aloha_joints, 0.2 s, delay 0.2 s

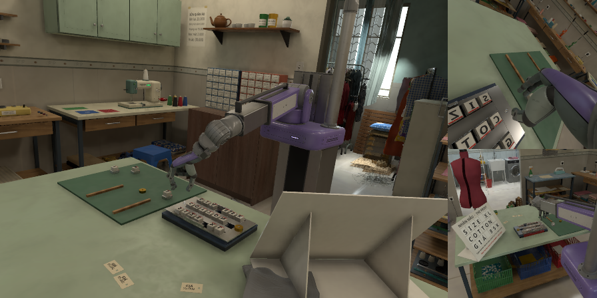R joints -13 82 171 -36 -71 78, 752 69 95, 0 0 -100, 56 -83 -1, 36, tips 15 22 122, 24 72 123, 6 73 123, -8 31 79, -18 32 70. Torso joints 668. Base. Camera 1354 862 518, -68 -68 -27, -72 69 8
[-0.236, 1.431, 0.171, -0.631, -1.244, 1.362, 0.38, 0.015, 0.022, 0.122, 0.024, 0.072, 0.123, 0.006, 0.073, 0.123, -0.008, 0.031, 0.079, -0.018, 0.032, 0.070, 0.668, 0.000, 0.000, 0.000]

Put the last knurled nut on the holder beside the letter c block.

[-0.019, 1.424, 0.151, -0.515, -0.976, 0.933, 0.38, 0.015, 0.022, 0.122, 0.024, 0.072, 0.123, 0.006, 0.073, 0.123, -0.008, 0.031, 0.078, -0.018, 0.033, 0.071, 0.668, 0.000, 0.000, 0.000]
